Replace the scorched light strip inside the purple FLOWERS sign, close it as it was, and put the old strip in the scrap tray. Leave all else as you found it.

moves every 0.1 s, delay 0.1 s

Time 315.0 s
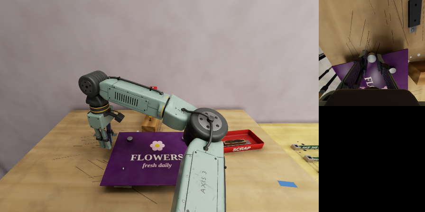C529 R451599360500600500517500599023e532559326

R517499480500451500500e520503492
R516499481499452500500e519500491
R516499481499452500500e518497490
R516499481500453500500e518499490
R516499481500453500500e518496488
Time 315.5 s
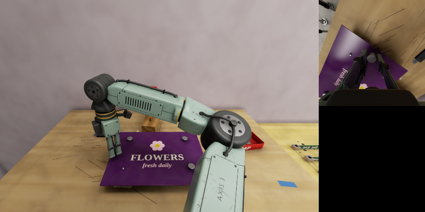C529 R459599350500600500435500576023e542558320

R516499481499452500500e517500489
R516499481499454499500e517495487
R514500484500460500500e515498489
R510501487500469500500e511505494
R506507492500480500500e506511499
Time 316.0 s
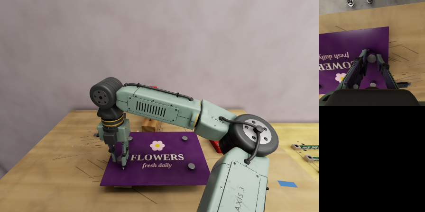C529 R467599340500600500400500504023e552556314

R504511497499490500500e504509500
R501507499499497500500e500504501
hold
hold
R500500500
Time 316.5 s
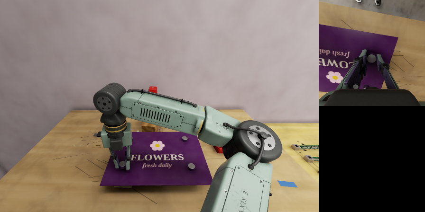C529 R469602338500600499401500485023e554560314

hold
R500502500
R500503500
R500505500
R500505500
R500504500
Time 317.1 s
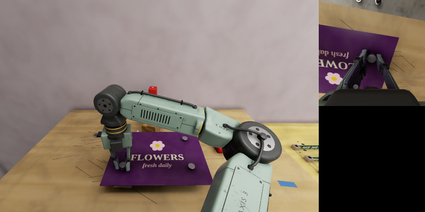C529 R469603338500600499401500485023e554561314

R500504500
hold
hold
R501501500500523499500e500491497
R501501500500546499500e501481493
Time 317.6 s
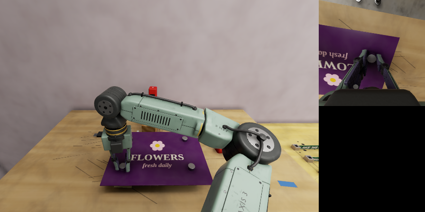C529 R469604338499600500401499489023e554562314

R501501500500555499500
R501501500500556499500e500476490
R501501500500557499500
R501501500499558499500e499491497
R501501500499557499500e499498500
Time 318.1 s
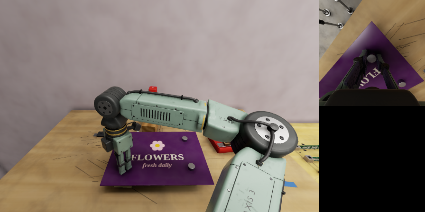C529 R469604338499600500437499578023e555551309

R501501500499554499510e499502502
R501501500499533499500
R500501500499512499500
hold
R500499500500500500500
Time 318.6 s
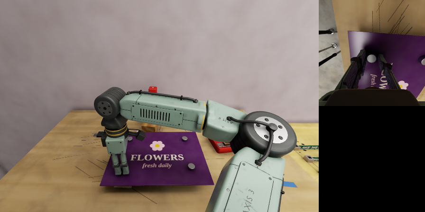C529 R469605338500600500494500600033e555551310

R500500504
R500500507
R499500506
hold
hold
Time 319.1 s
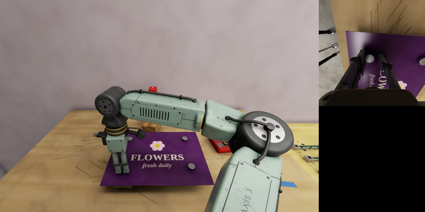C529 R469605340500600499494501600034e554552310

R487499502
R477499500
R480499493
R494499488
R512499490
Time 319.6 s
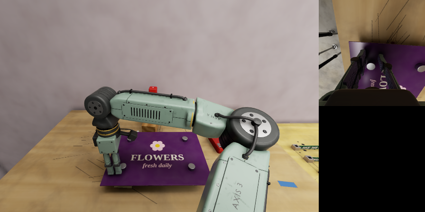C529 R463605337500600500494500600033e550551313

R525500497e521503485
R531501501e525504481
R532501500
R520500506
R504500514
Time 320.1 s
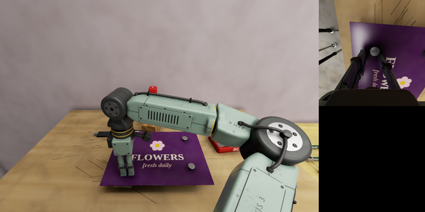C529 R475604337500600500494500600033e559553306

R486501512
R475501504
R468500501e476492516
R469500500e476491514
R480500493e487494507
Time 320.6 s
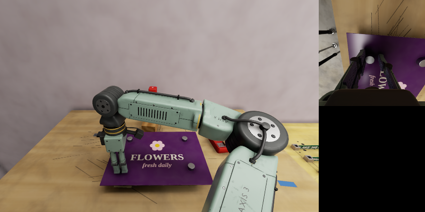C529 R466604339501600499493501600034e553552312

R495500488e500498499
R512500490e513501491
R524500497e520504486
R530500501e525506483
R531500500e523506483
